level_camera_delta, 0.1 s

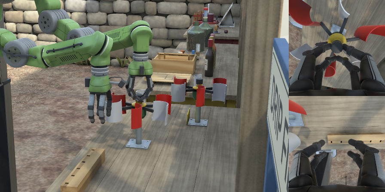R -147 529 1605, 0 100 0, -18 0 -98, 60, tips 18 -38 147, 18 38 147, -18 38 147, -18 -38 147. L -12 515 1798, -1 100 0, 99 1 14, 22, tips 18 19 146, 18 -19 146, -18 -5 145, -18 5 145. Base. Camera 718, 0 27 96, 100 -1 0

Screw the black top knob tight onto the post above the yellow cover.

R500500500500500500501t500500500i500501500m500500500r500500500 L495499499499535499486t500470484i500543474m500537471r500463471 B500500500
